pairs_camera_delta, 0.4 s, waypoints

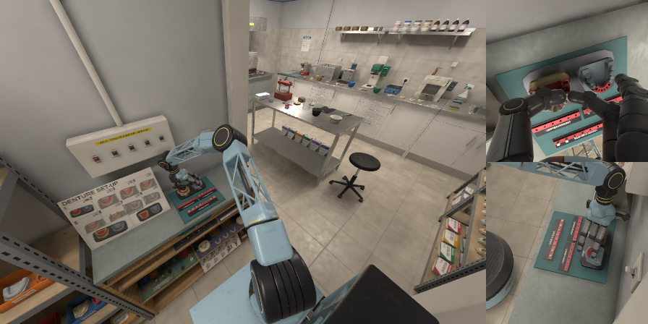R -395 171 1137, 14 66 74, 92 -36 14, 2, tips 0 -14 158, 30 95 176, 0 11 160, -30 95 176. Camera 915, 0 -77 -64

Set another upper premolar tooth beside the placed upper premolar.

position x=+0 y=+0 z=+0 rotation rx=+0.0 ry=+0.4 rz=+0.3 grip=+1 thumb thumb_x=+0 thumb_y=-1 thumb_z=+0 index index_x=+0 index_y=+0 index_z=+0 middle middle_x=+0 middle_y=+1 middle_z=+0 ring ring_x=+0 ring_y=+1 ring_z=-1
